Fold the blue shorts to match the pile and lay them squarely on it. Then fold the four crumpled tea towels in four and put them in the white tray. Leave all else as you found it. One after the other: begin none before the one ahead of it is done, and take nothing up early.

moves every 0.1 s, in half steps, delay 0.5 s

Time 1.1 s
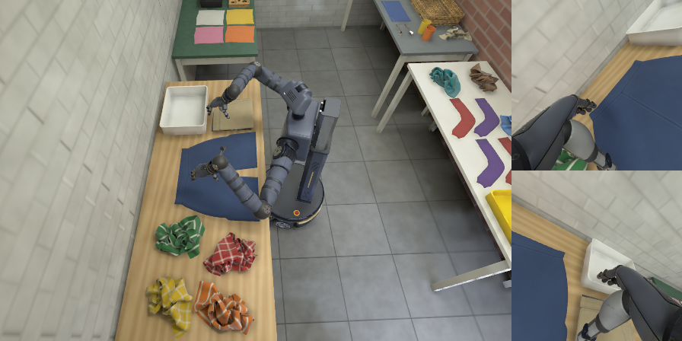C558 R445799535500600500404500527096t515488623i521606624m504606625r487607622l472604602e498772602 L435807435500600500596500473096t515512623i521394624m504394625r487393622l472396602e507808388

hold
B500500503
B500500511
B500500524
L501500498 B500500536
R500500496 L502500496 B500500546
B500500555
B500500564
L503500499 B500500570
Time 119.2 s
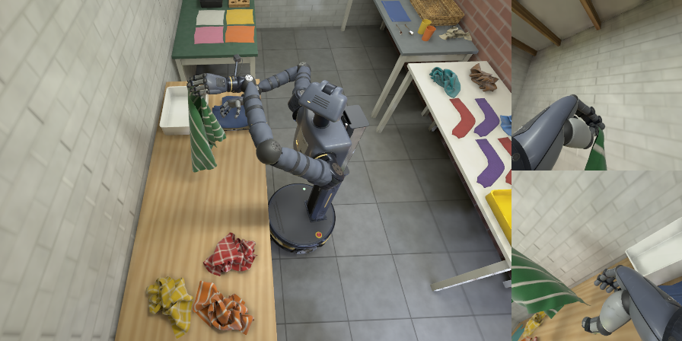C558 R462789524475526407403500526062t515508625i521586625m504586625r487586621l472588610e570767595 L437682466405530512530569566000t510448619i522450624m503443625r487452622l472450609e513703401

R497496483500504500500 L493504492526492497500e499504515
R497496483 L493506492526492497500e496508513
R495496482 L491508491526492497500e500502513
R495496484500502500500 L491506491526492497500e504496513
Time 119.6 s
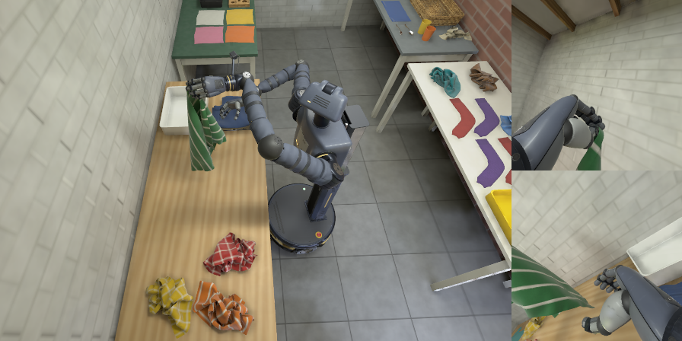C558 R461788521474526407404500527062t515508625i521586625m504586625r487586621l472588610e566764596 L435683464405529513528556578000t510448619i522450624m503443625r487452622l472450609e514701405

R496498485 L495504493526492497500e504498515
R499496484500502500500 L495504493526492497500
R497496483500502500500 L493504492526492497500
R497498483500502500500 L491506491526492497500e501500512
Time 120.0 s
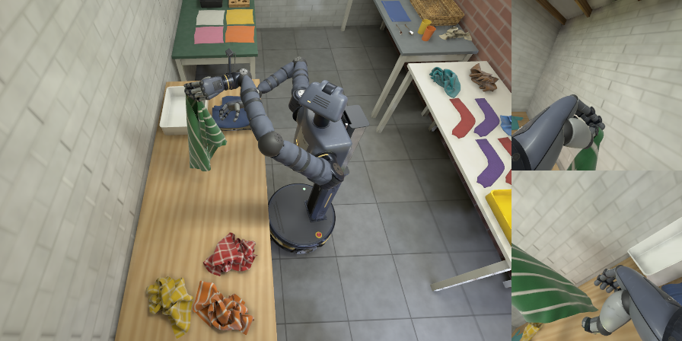C558 R460787517472526408404500529062t515508625i521586625m504586625r487586621l472588610e562759597 L433685463405528513523538590000t510448619i522450624m503443625r487452622l472450609e514702408

R495496482500502500500 L491506491526492497500e508494511
R497494483 L493504492526492497500e505498512
R499496484500502500500 L495504493526494497500
R497496483 L493506492526494497500
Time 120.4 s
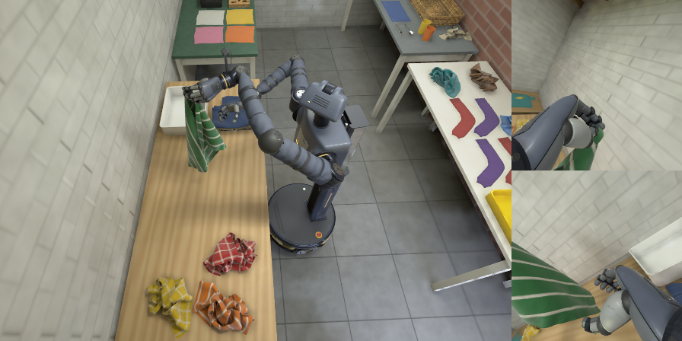C558 R460787514470526408405500531062t515508625i521586625m504586625r487586621l472588610e558756597 L431686461405528513518519596000t510448619i522450624m503444625r487452622l472450609e513703411

R495498482500502500500 L491506491524492496500e504500511
R496498485500502500500 L493504492521494497500e506494510
R500498491 L497500496516496499500e505494507
L501500498
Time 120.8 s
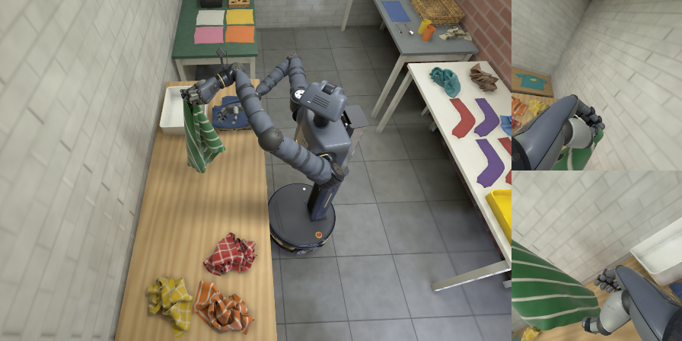C558 R459786510469526409405500532062t515508625i521586625m504586625r487586621l472588610e554754597 L430687459404527513513500599000t510448619i522450624m503444625r487452622l472450609e514702413

hold
hold
hold
hold
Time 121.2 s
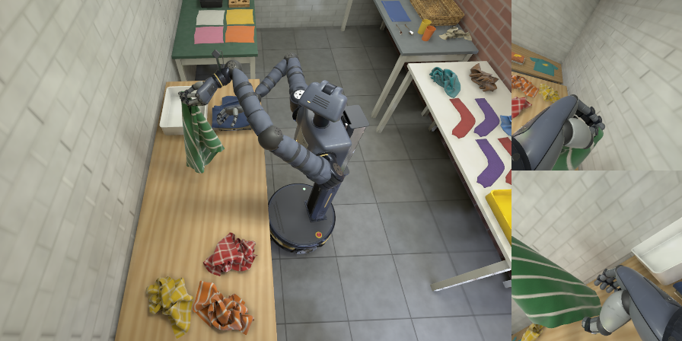C558 R458786508468526409406500533062t515508625i521586625m504586625r487586621l472588610e551754597 L428688458404526513509485598000t510448619i522450624m503444625r487452622l472450609e514702415

hold
hold
hold
hold
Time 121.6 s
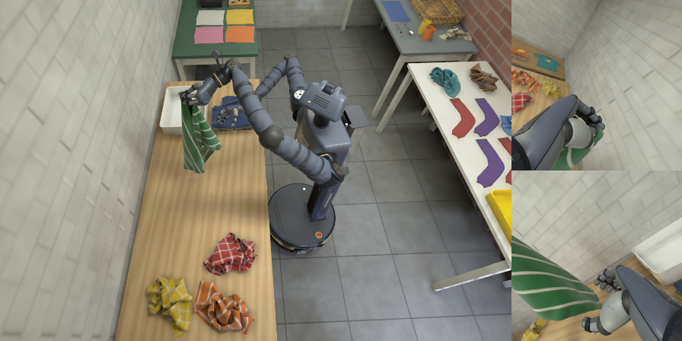C558 R458786507468526409406500533062t515508625i521586625m504586625r487586621l472588610e551754597 L428688458404526513509484598000t510448619i522450624m503444625r487452622l472450609e514702415

hold
hold
hold
hold
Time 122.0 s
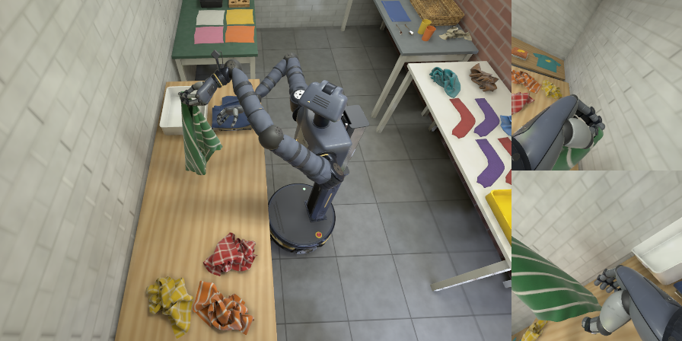C558 R458786508468526409406500533062t515508625i521586625m504586625r487586621l472588610e551754597 L428688458404526513509484598000t510448619i522450624m503444625r487452622l472450609e514702415

hold
hold
hold
hold
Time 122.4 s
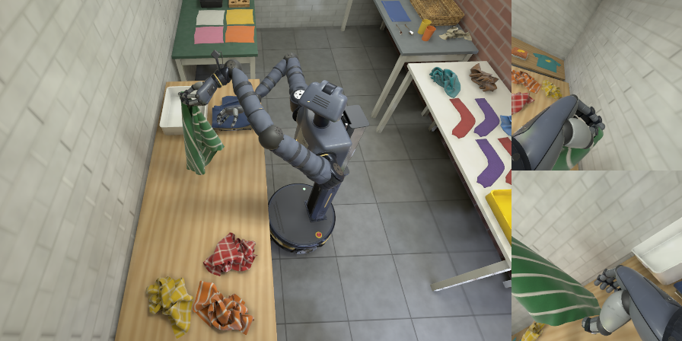C558 R458786508468526409406500533062t515508625i521586625m504586625r487586621l472588610e551754597 L428688458404526513509484598000t510448619i522450624m503444625r487452622l472450609e514702415

hold
hold
hold
hold
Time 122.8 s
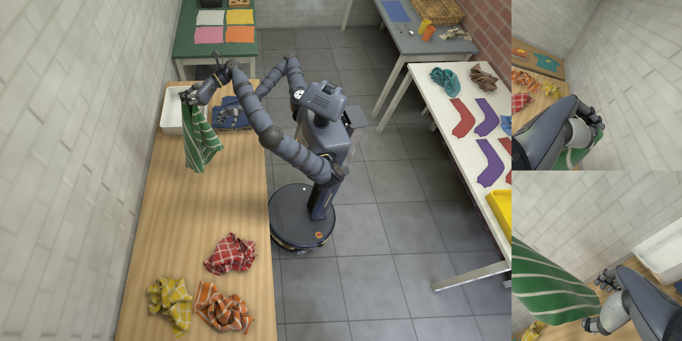C558 R458786508468526409406500533062t515508625i521586625m504586625r487586621l472588610e551754597 L428688458404526513509484598000t510448619i522450624m503444625r487452622l472450609e514702415

hold
hold
hold
hold
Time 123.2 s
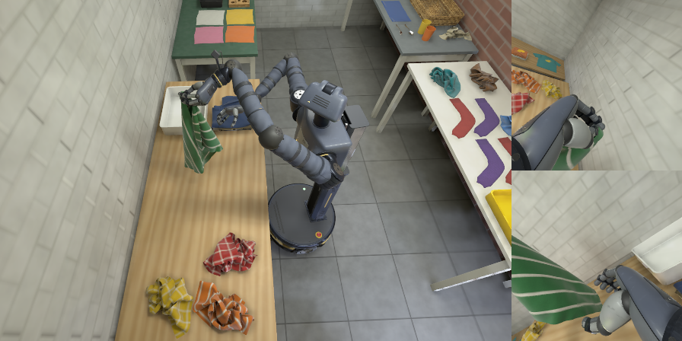C558 R458786508468526409406500533062t515508625i521586625m504586625r487586621l472588610e551754597 L428688458404526513509484598000t510448619i522450624m503444625r487452622l472450609e514702415

hold
hold
hold
hold
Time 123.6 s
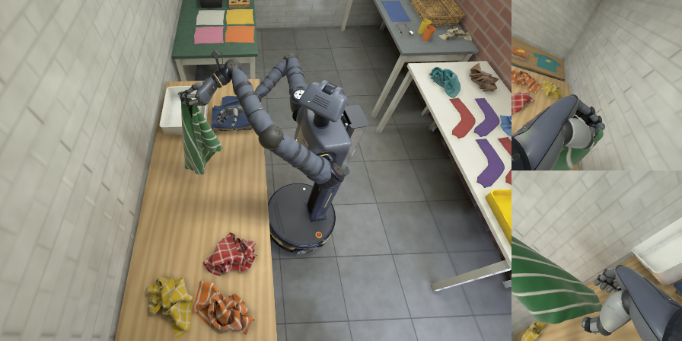C558 R458786508468526409406500533062t515508625i521586625m504586625r487586621l472588610e551754597 L428688458404526513509484598000t510448619i522450624m503444625r487452622l472450609e514702415

hold
hold
hold
hold
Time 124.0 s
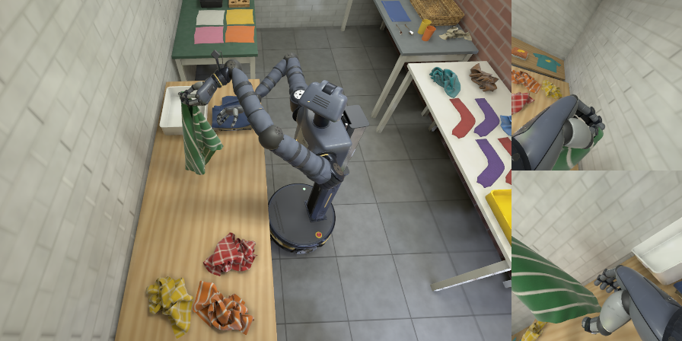C558 R458786508468526409406500533062t515508625i521586625m504586625r487586621l472588610e551754597 L428688458404526513509484598000t510448619i522450624m503444625r487452622l472450609e514702415

hold
hold
hold
hold
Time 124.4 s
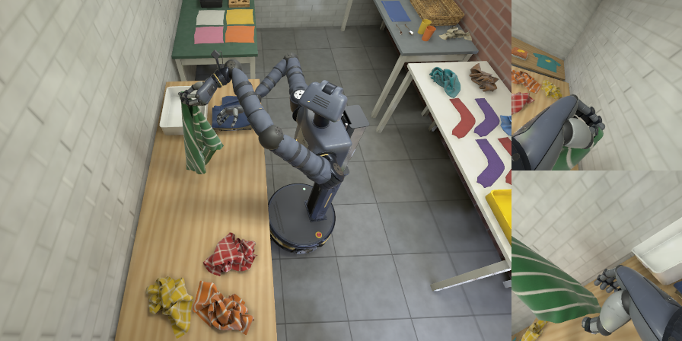C558 R458786508468526409406500533062t515508625i521586625m504586625r487586621l472588610e551754597 L428688458404526513509484598000t510448619i522450624m503444625r487452622l472450609e514702415

hold
hold
hold
hold
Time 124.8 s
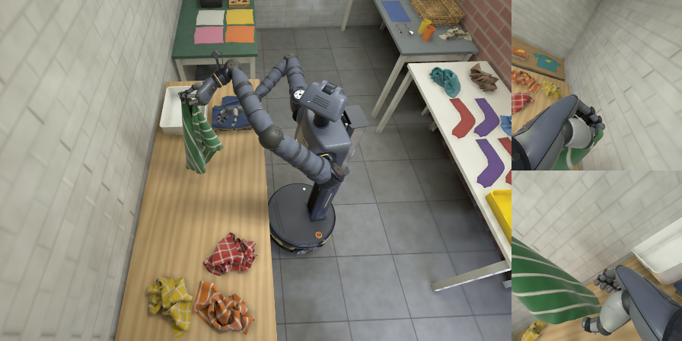C558 R458786508468526409406500533062t515508625i521586625m504586625r487586621l472588610e551754597 L428688458404526513509484598000t510448619i522450624m503444625r487452622l472450609e514702415

hold
hold
hold
hold
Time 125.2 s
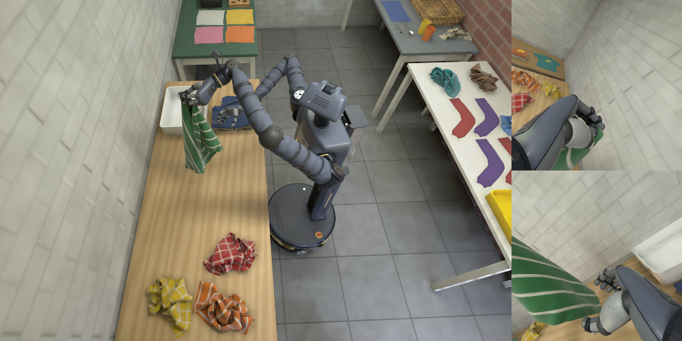C558 R458786508468526409406500533062t515508625i521586625m504586625r487586621l472588610e551754597 L428688458404526513509484598000t510448619i522450624m503444625r487452622l472450609e514702415

hold
hold
hold
hold
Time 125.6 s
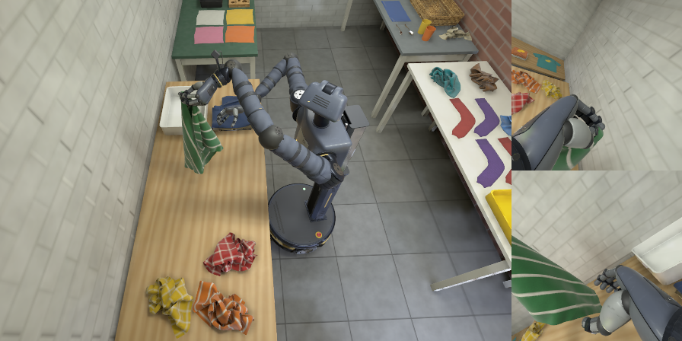C558 R458786508468526409406500533062t515508625i521586625m504586625r487586621l472588610e551754597 L428688458404526513509484598000t510448619i522450624m503444625r487452622l472450609e514702415

hold
hold
hold
hold
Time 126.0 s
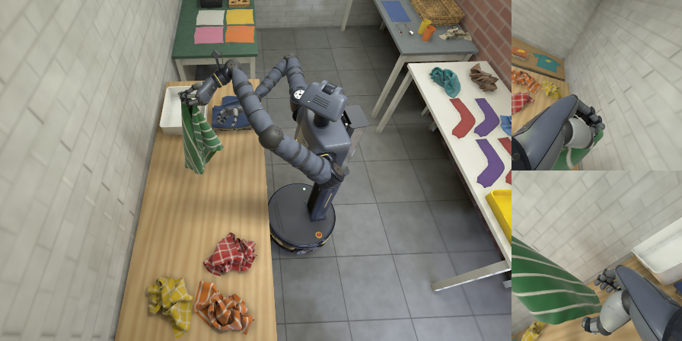C558 R458786508468526409406500533062t515508625i521586625m504586625r487586621l472588610e551754597 L428688458404526513509484598000t510448619i522450624m503444625r487452622l472450609e514702415

hold
hold
hold
hold
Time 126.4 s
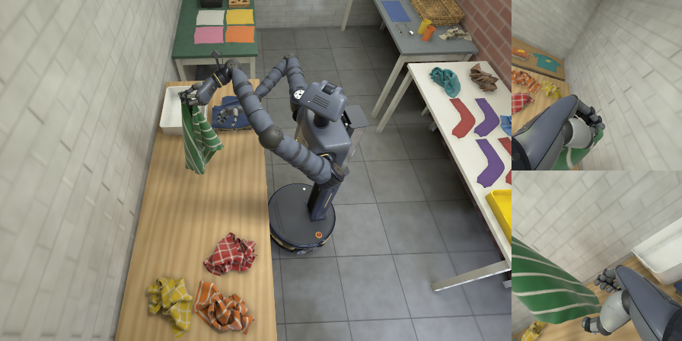C558 R458786508468526409406500533062t515508625i521586625m504586625r487586621l472588610e551754597 L428688458404526513509484598000t510448619i522450624m503444625r487452622l472450609e514702415

hold
hold
hold
hold
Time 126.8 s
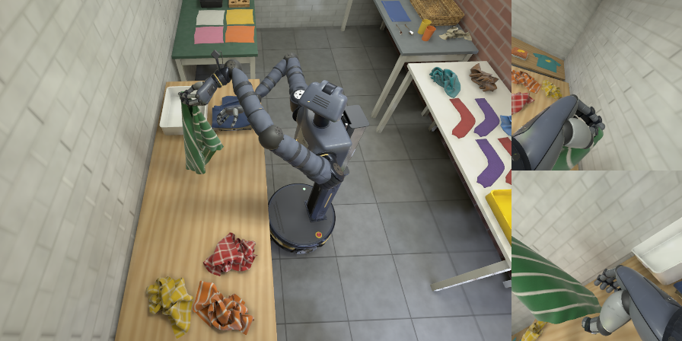C558 R458786508468526409406500533062t515508625i521586625m504586625r487586621l472588610e551754597 L428688458404526513509484598000t510448619i522450624m503444625r487452622l472450609e514702415

hold
hold
hold
hold
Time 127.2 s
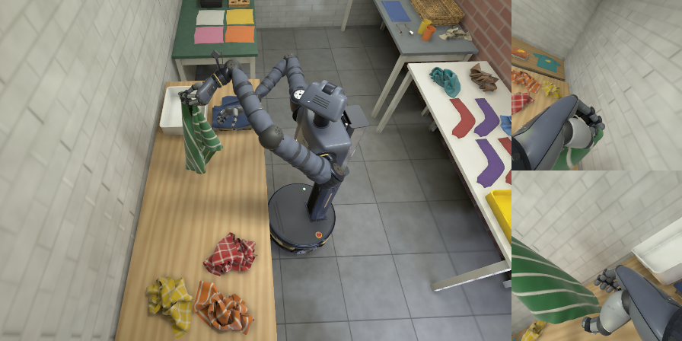C558 R458786508468526409406500533062t515508625i521586625m504586625r487586621l472588610e551754597 L428688458404526513509484598000t510448619i522450624m503444625r487452622l472450609e514702415

hold
hold
hold
hold
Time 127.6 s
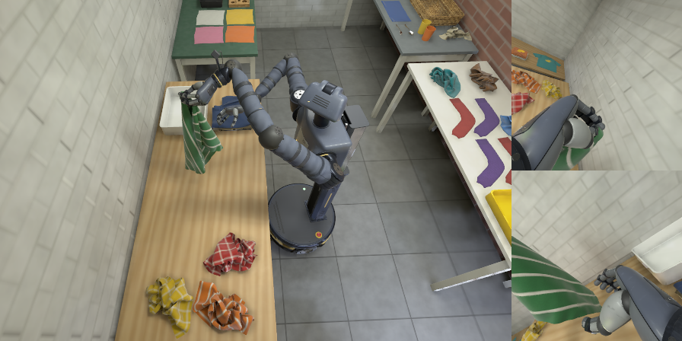C558 R458786508468526409406500533062t515508625i521586625m504586625r487586621l472588610e551754597 L428688458404526513509484598000t510448619i522450624m503444625r487452622l472450609e514702415

hold
hold
hold
hold
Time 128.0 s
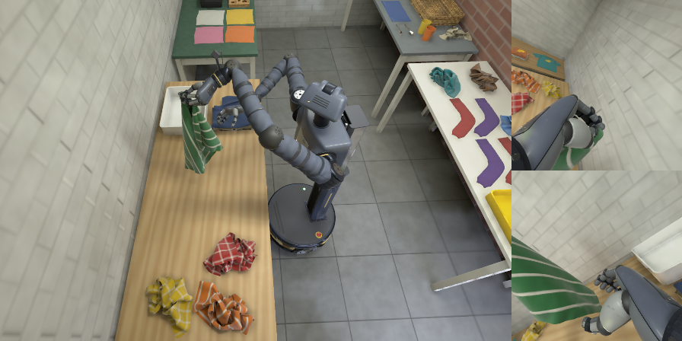C558 R458786508468526409406500533062t515508625i521586625m504586625r487586621l472588610e551754597 L428688458404526513509484598000t510448619i522450624m503444625r487452622l472450609e514702415

hold
Re494488499 Le499500502
hold
Re492484498 Le499500502
hold
R500500500e492484498 Le500500500
Re494480499
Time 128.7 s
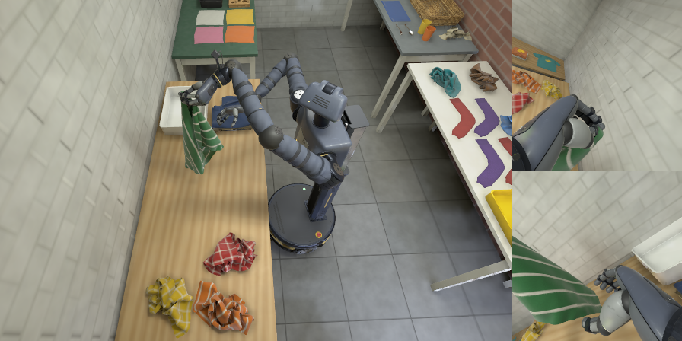C558 R458785508468526409406500533062t515508625i521586625m504586625r487586621l472588610e550753597 L428688458404526513509484598000t510448619i522450624m503444625r487452622l472450609e514702415

hold
Re493488496
Re492480498
hold
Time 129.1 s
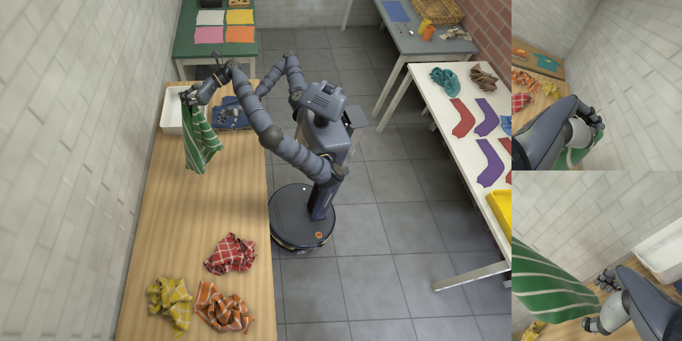C558 R458786508468526409406500533062t515508625i521586625m504586625r487586621l472588610e549750597 L428688458404526513509484598000t510448619i522450624m503444625r487452622l472450609e514702415

Re491484496
Re487480494
Re487478494
Re487478494
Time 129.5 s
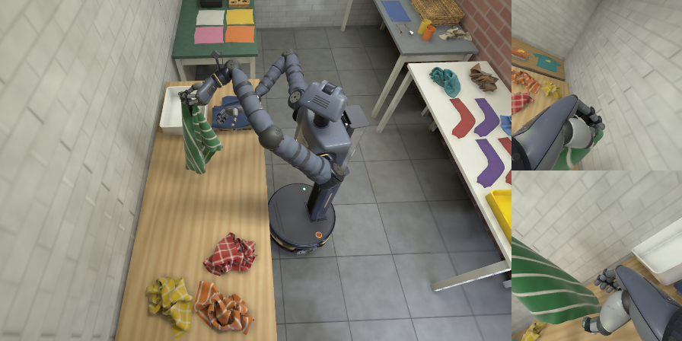C558 R458786508468526409406500533062t515508625i521586625m504586625r487586621l472588610e548746596 L428688458404526513509484598000t510448619i522450624m503444625r487452622l472450609e514702415

Re489478495
Re487476494
Re486470493
Re481468488
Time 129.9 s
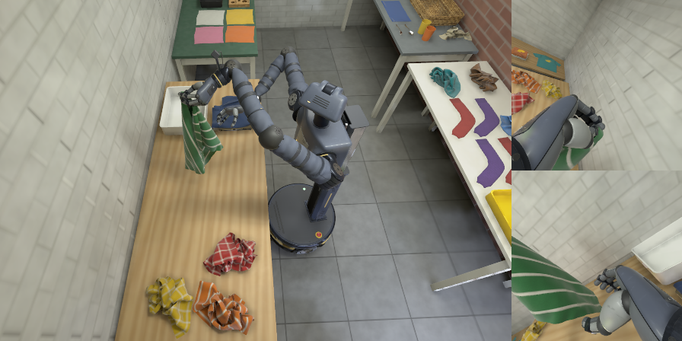C558 R458786508468526409406500533062t515508625i521586625m504586625r487586621l472588610e546742596 L428688458404526513509484598000t510448619i522450624m503444625r487452622l472450609e514702415

Re479466488
Re479462485
Re479466485
R496500500500498500500 L501500498500506500500
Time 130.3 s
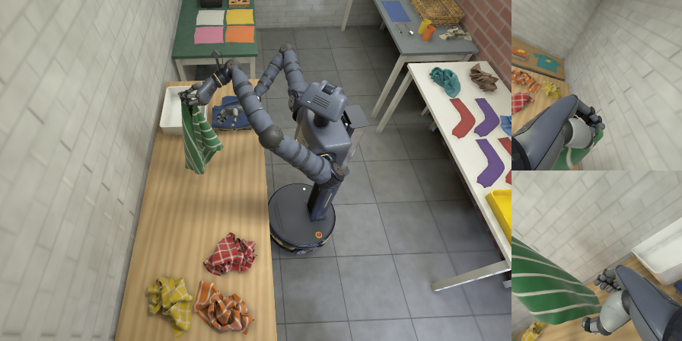C558 R458785508468526409406500533062t515508625i521586625m504586625r487586621l472588610e543737594 L428688458404526513509484598000t510448619i522450624m503444625r487452622l472450609e514702415

R491500500500496500500 L502498496500514500500
R488502501500494500500 L502498496500520500500
R484502501502492501500 L503498495500526500500
R483502503502490501500 L503498495502528501500
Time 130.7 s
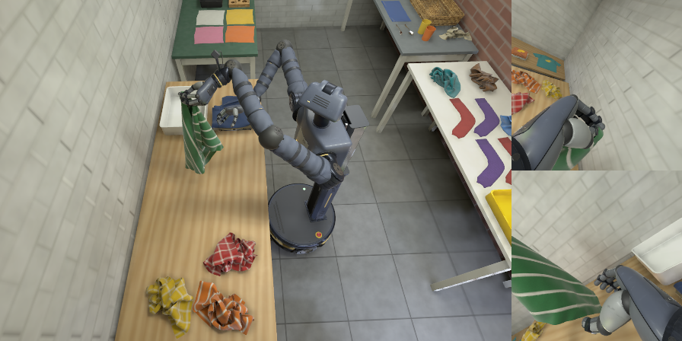C558 R458786508468526409406500533062t515508625i521586625m504586625r487586621l472588610e538729591 L428688458404526513509484598000t510448619i522450624m503444625r487452622l472450609e514702415

R483502503503490499500 L501498494502528501500
R483502503503490499500e498520504 L502498496500528500500e500506446
R483502503500490500500e495520502 L502498496500528500500
R483502503500490500500e499530506 L503498495501528498500
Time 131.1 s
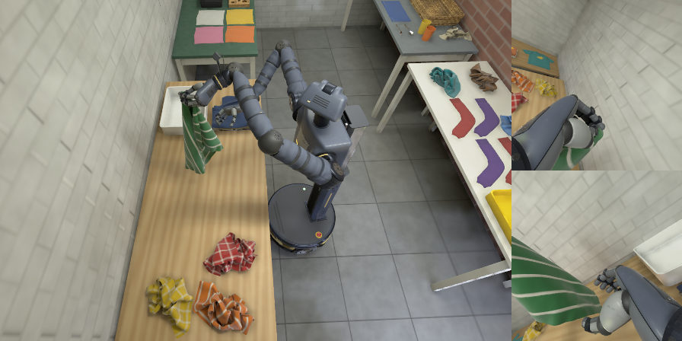C558 R456786508472526408404500529062t515508625i521586625m504586625r487586621l472588610e538732592 L428688458407526526522484596000t510448619i522450624m503444625r487452622l472450609e513702406

R483502503503492499500 L501498494501528498500
R483502503502492501500 L500498496500528500500
R483504503502492501500 L500498496500528500500
R482504505503492499500e489510499 L500498496500528500500
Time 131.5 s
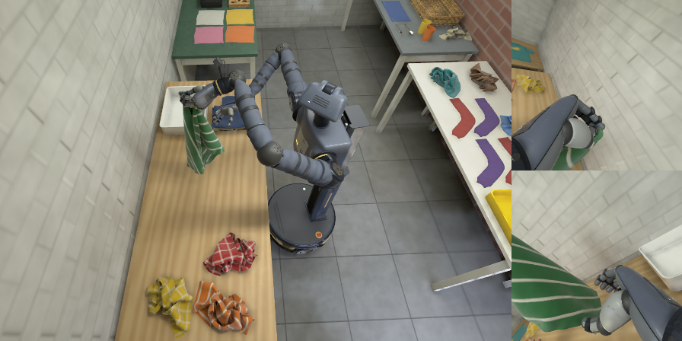C558 R452787508480527406402500521063t515508625i521586625m504586625r487586621l472588610e538737593 L429688458415526547544483588000t510448619i522450624m503444625r487452622l472450609e513704394

R482504505503492499500e484502496 L500498496500528500500
R482502505502492501500e476488490 L500498496500528500500
R481502502500490500500e469476487 L500498496500528500500
R482502500501490498500e469474487 L499498497500528500500
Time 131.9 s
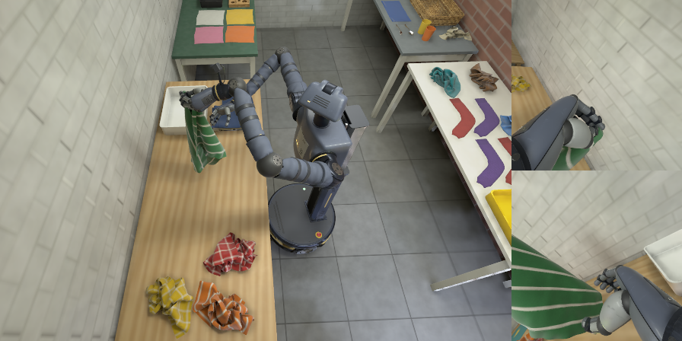C558 R449787509485528405401499515063t515508625i521586625m504586625r487586621l472588610e538744594 L429687458425526561559483579000t510448619i522451624m503443625r487452622l472450609e512707385

R484502501503490499500e468470484 L499498497500528500500
R483502503502492501500e467470481 L499500497500528500500
R483502503502492501500e464470478 L500498496500528500500
R483502503502490501500e466474479 L499498497502528501500
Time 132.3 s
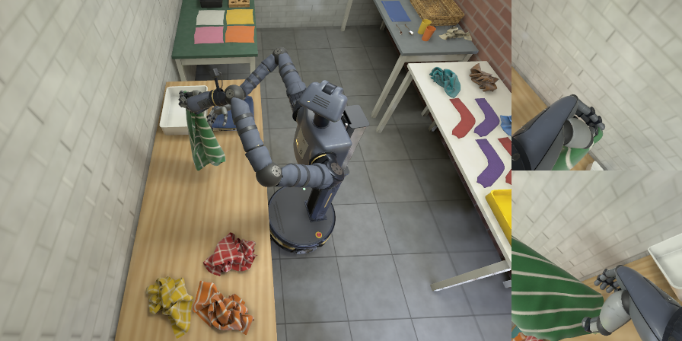C558 R444788509493529405400500508063t515508625i521586625m504586625r487586621l472588610e533741592 L430687458442526577576483563000t510447619i522451624m503443626r487452622l472450609e512712378

R483502503500490500500 L499498497502528501500
R481502502500492500500 L499500497500528500500
R481502502503492499500 L499498497500528500500
R483502503503490499500 L500498500500528500500
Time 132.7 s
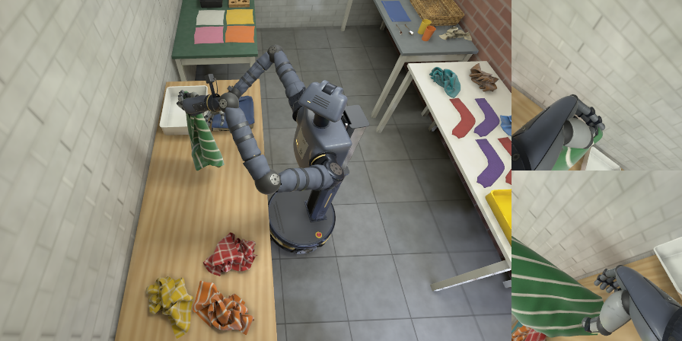C558 R441789510498531405400499502063t515508625i521586625m504586625r487586621l472588610e525735588 L430687458456526586586483549000t510447619i522451624m503443626r487452622l472450609e510717374

R483504503502490501500 L500498500500528500500
R483504503502492501500 L500498500500528500500
R483502503502492501500 L499498502500528500500
R483502503501492498500 L498498499500528500500
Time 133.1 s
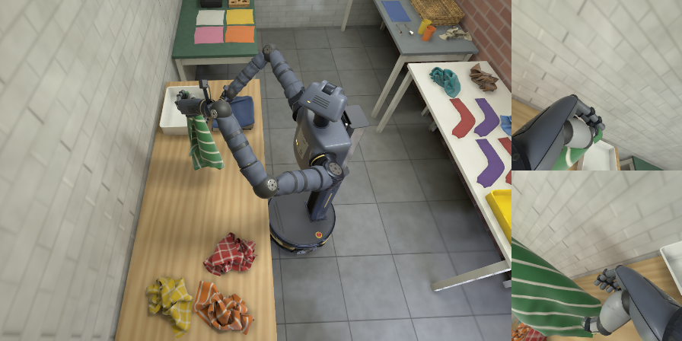C558 R438789510505532405400500495063t515508625i521586625m504586625r487586621l472588610e519731584 L431687457475526593594483530000t510447618i522451624m503443626r487452622l472450609e508722373

R484502501501490498500 L500498500500528500500
R484502501502490501500 L498498499500526500500
R484502501502492501500 L497498501500526500500
R487502503500494500500 L499500502500520500500
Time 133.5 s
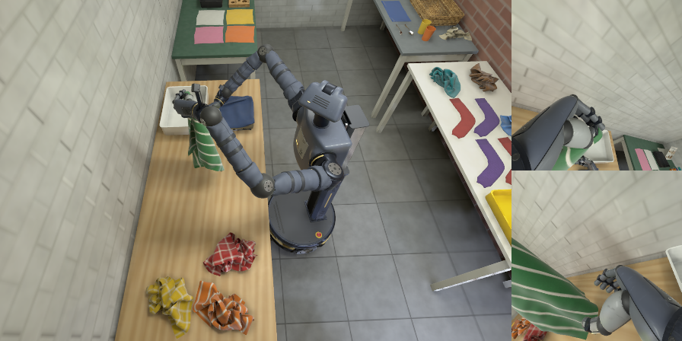C558 R434790511512533406401500487063t515508625i521586625m504586625r487586621l472588610e512729579 L431686458498526597598483507000t510447618i522452624m503443626r487452622l472450609e505725377

R493502501500496500500 L501500503500514500500
hold
R498498499 L503498499
hold
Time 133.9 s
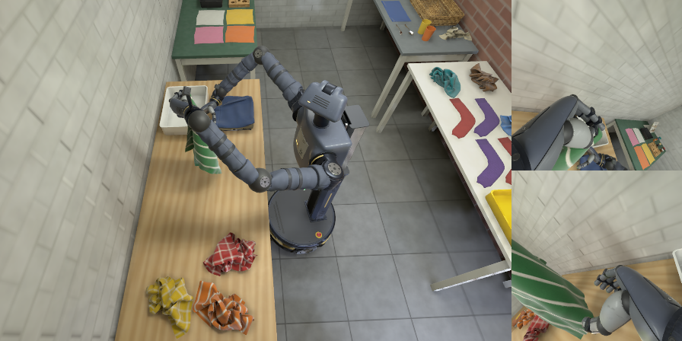C558 R431790511518534408402500481063t515508625i521586625m504586625r487586621l472588610e507728574 L432686457515526596598483490000t510447618i522452624m503443626r487452622l472450609e503725384

hold
hold
hold
hold
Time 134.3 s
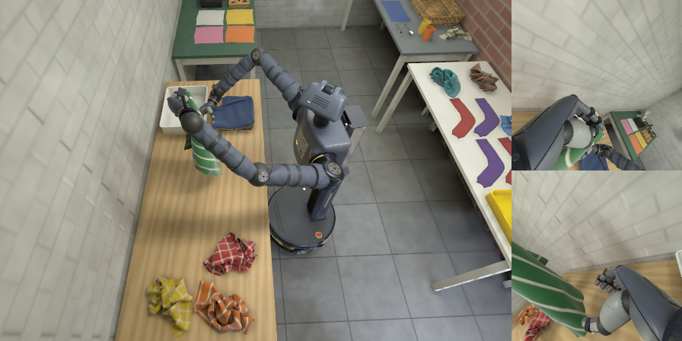C558 R430791511520534408402500479063t515508625i521586625m504586625r487586621l472588610e505729573 L432686458521525594597483483000t510447618i522452624m503443626r487452622l472450609e503724387

hold
hold
hold
hold
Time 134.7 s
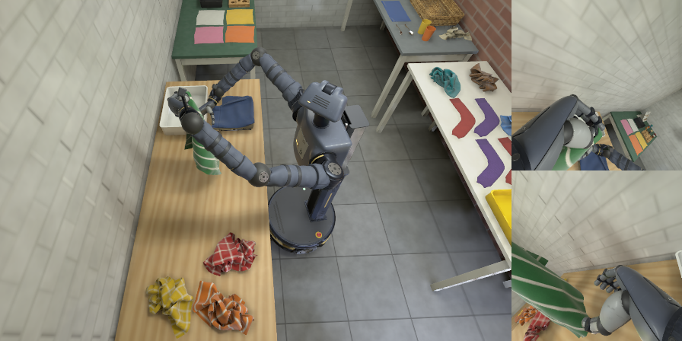C558 R430791511520534408402500479063t515508625i521586625m504586625r487586621l472588610e505729573 L432686458520526595597483484000t510447618i522452624m503443626r487452622l472450609e503724387

hold
hold
hold
hold
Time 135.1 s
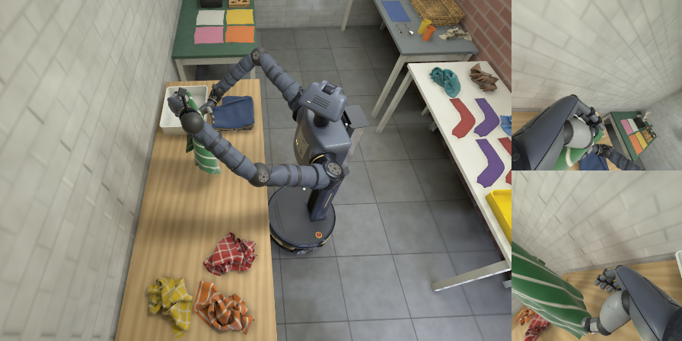C558 R430791511520534408402500479063t515508625i521586625m504586625r487586621l472588610e505729573 L432686458520526595597483484000t510447618i522452624m503443626r487452622l472450609e503724387

hold
hold
hold
hold
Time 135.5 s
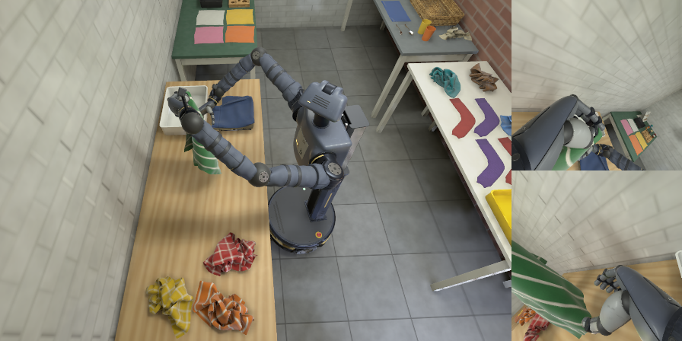C558 R430791511520534408402500479063t515508625i521586625m504586625r487586621l472588610e505729573 L432686458520526595597483484000t510447618i522452624m503443626r487452622l472450609e503724387

hold
hold
hold
hold
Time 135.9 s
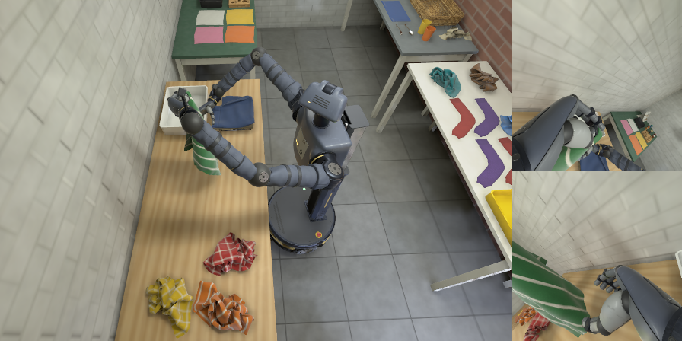C558 R430791511520534408402500479063t515508625i521586625m504586625r487586621l472588610e505729573 L432686458520526595597483484000t510447618i522452624m503443626r487452622l472450609e503724387

hold
hold
hold
hold
